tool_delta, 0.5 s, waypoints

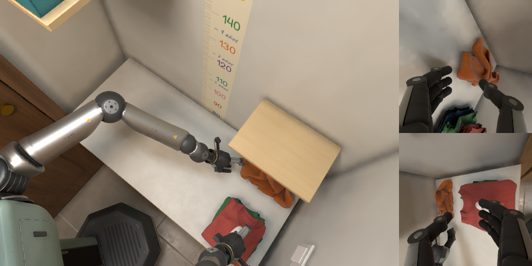R 155 942 -26, 49 84 25, -49 50 -72, 50, tips 0 -35 145, 23 33 147, 0 33 147, -23 33 147. L 164 1094 265, 68 73 -3, 73 -68 -4, 51, tips 0 35 145, 23 -34 147, 0 -34 147, -23 -34 146. Base. Camera 1176, 1 94 35, 100 -1 0

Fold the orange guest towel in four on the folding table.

R500501500499500499499t500500500i500500500m500500500r500500500 L503499544498497511501t500500500i500501500m500501500r500500500 B500500500
